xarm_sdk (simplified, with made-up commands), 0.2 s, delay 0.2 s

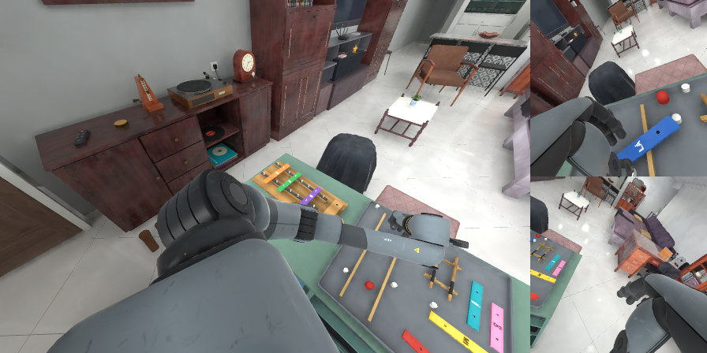R 336 -501 470, 0 0 -100, 100 0 0, 96, tips 17 -13 122, 29 106 123, 6 107 125, -18 107 121. L 675 108 57, 3 -9 -100, -74 -67 3, 29, tips 17 -24 123, 26 -69 125, 6 -70 125, -13 -40 67. Base. Head 62 46. Camera 88 71 681, 33 61 -72, 88 -47 0
right.set_servo_cartesian([336.2, -501.5, 470.3, -180.0, 0.0, 90.0])
right.set_gripper_position(850)
right.move_thumb(16.8, -12.7, 121.9)
right.move_index(29.1, 106.0, 123.5)
right.move_middle(5.6, 107.0, 124.6)
right.move_ring(-18.0, 106.8, 121.1)
left.set_servo_cartesian([674.7, 107.6, 56.7, 178.2, -5.0, -47.6])
left.set_gripper_position(255)
left.move_thumb(17.1, -24.0, 123.3)
left.move_index(25.5, -69.0, 124.7)
left.move_middle(5.6, -69.6, 124.8)
left.move_ring(-13.1, -40.1, 66.7)
base.move(0.0, 0.0, 0.0)
head.move(62.0, 46.0)

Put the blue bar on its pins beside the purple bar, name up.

right.set_servo_cartesian([335.8, -501.3, 470.3, -180.0, 0.0, 90.0])
left.set_servo_cartesian([674.9, 107.7, 54.7, 178.1, -5.2, -47.4])
left.set_gripper_position(256)
left.move_thumb(17.2, -23.9, 123.3)
left.move_index(25.2, -68.4, 124.6)
left.move_middle(5.6, -69.4, 124.8)
left.move_ring(-13.3, -40.0, 65.9)
